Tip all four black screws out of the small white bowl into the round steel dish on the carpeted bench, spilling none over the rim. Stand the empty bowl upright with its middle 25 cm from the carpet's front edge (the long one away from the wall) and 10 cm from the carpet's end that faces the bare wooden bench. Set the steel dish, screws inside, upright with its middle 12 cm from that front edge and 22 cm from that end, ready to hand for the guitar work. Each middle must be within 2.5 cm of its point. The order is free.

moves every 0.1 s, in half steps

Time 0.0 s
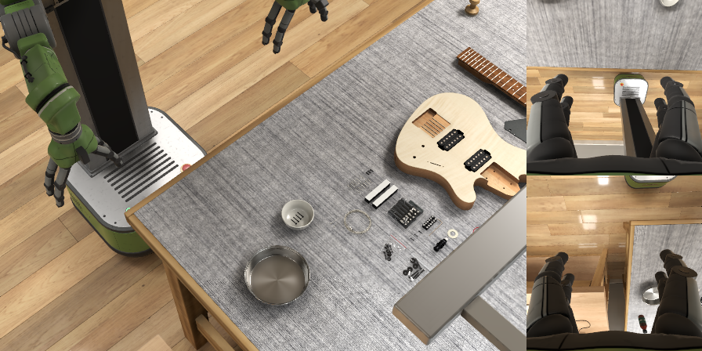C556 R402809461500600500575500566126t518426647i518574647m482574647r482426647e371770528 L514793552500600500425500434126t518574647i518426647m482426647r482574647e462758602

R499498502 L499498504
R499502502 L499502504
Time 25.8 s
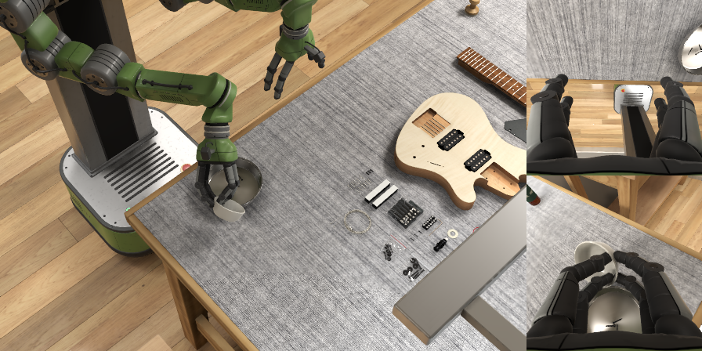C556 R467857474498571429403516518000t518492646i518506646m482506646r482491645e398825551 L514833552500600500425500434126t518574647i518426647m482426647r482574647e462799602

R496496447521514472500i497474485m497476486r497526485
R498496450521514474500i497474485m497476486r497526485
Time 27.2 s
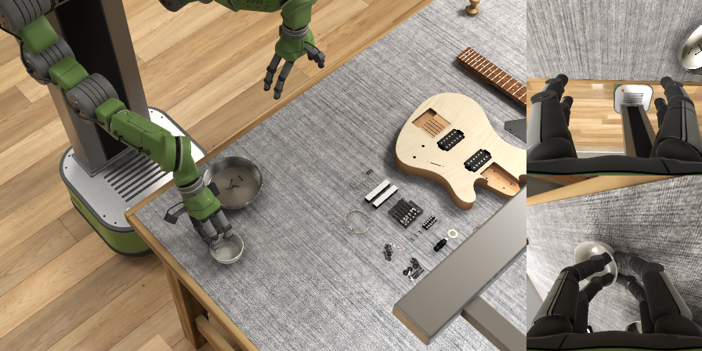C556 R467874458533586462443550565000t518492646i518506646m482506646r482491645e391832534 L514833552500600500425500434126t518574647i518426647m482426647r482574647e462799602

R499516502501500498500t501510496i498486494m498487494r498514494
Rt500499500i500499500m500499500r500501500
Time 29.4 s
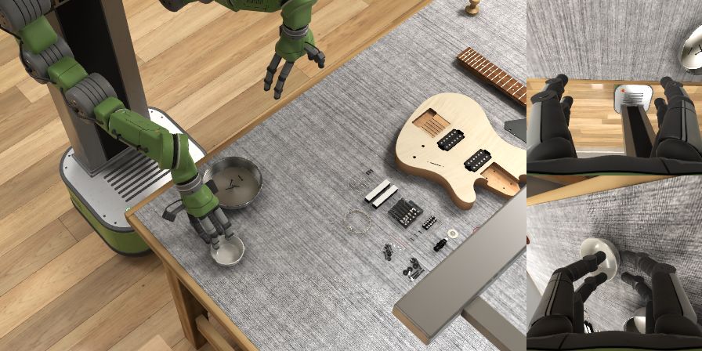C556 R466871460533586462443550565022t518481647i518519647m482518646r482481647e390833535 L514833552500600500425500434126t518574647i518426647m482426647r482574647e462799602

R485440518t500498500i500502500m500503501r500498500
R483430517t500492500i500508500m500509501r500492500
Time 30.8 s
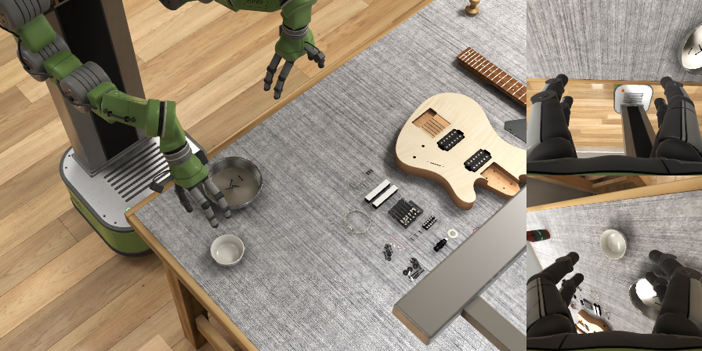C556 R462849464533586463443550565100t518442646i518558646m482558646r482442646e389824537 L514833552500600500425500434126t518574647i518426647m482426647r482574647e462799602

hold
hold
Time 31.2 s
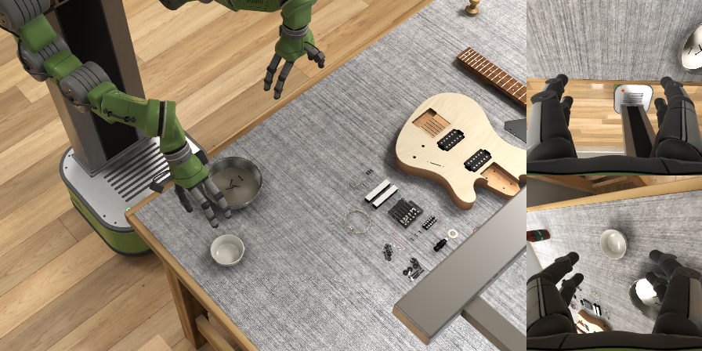C556 R462849464533587463443550565100t518442646i518558647m482558647r482442647e389824537 L514833552500600500425500434126t518574647i518426647m482426647r482574647e462799602

hold
hold
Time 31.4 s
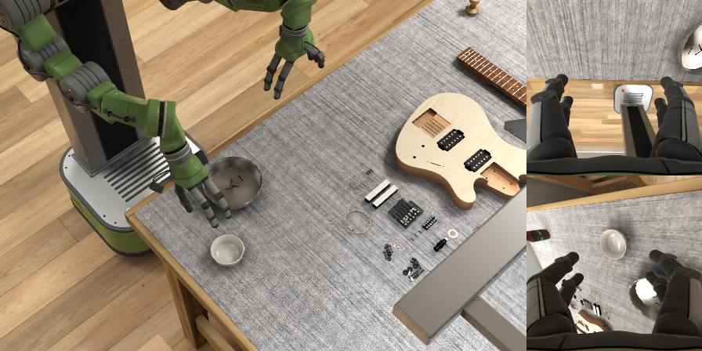C556 R462849464533586463443550565100t518442646i518558647m482558647r482442647e389824537 L514833552500600500425500434126t518574647i518426647m482426647r482574647e462799602

done
